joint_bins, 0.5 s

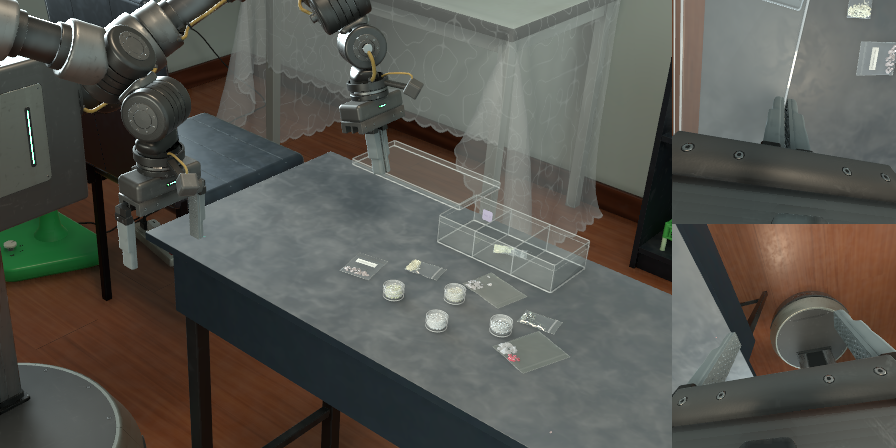R joints 139 -15 -122 90 -41 46 -157, 450 84 109, 0 0 -100, 0 -100 0, 110. L joints -21 123 19 106 -62 19 126, 484 525 95, 27 0 -96, 0 -100 0, 2. Torso joints 455. Camera 1464 -699 857, -58 66 -49, 74 67 3

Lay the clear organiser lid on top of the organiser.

128 128 128 128 128 128 128 255 63 174 146 43 156 164 117 0 128
